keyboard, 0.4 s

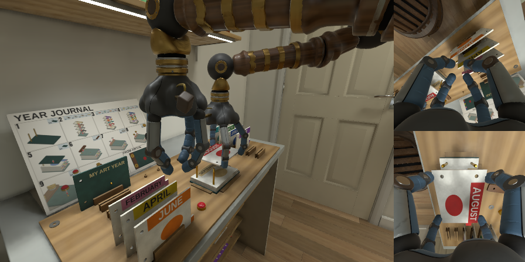R 74 261 589, 0 100 0, -12 0 99, 150, tips 0 -85 179, 83 1 179, 2 85 179, -81 -2 179. L -47 180 357, 0 100 0, -49 0 -87, 33, tips 0 27 179, 27 0 178, 0 -26 179, -27 0 179. Base. Camera 1168, 0 30 95, 100 1 0

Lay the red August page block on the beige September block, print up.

R> a9 f10 s11 e1 x15
